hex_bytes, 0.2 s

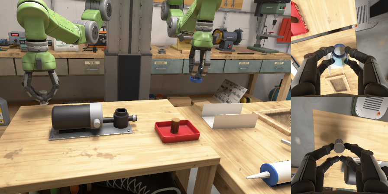R -317 276 639, 0 100 -1, 90 0 43, 21, tips 18 -19 146, 18 18 147, -18 7 143, -18 -7 143. L 209 196 779, 0 100 0, 0 0 100, 24, tips 18 20 146, 18 -20 145, -18 -20 145, -18 20 145. Base. Camera 348, 2 37 93, 100 -6 0

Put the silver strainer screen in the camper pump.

7D084263D800800800F33800800800800800800800800800800800800800800800800800800EE48008008008008008008007FA80C800800800800800800
